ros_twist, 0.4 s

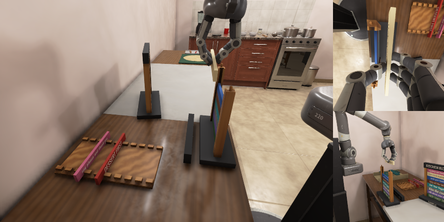R 309 -295 343, 5 -7 -100, 95 -30 7, 5, tips 0 -15 176, 30 14 178, 0 13 178, -30 13 178. Base. Camera 538 225 463, -13 -85 -51, -99 15 0

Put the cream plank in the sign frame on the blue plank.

twist: {linear: {x: -0.128, y: -0.039, z: -0.029}, angular: {x: -0.02, y: 0.01, z: 0.00}}
gripper: {position: 0.000}
thumb: {thumb_x: 0.000, thumb_y: 0.000, thumb_z: 0.000}
index: {index_x: 0.000, index_y: 0.000, index_z: 0.000}
middle: {middle_x: 0.000, middle_y: 0.000, middle_z: 0.000}
ring: {ring_x: 0.000, ring_y: 0.000, ring_z: 0.000}
cmd_vel: {linear: {x: 0.000, y: 0.000}, angular: {z: 0.000}}
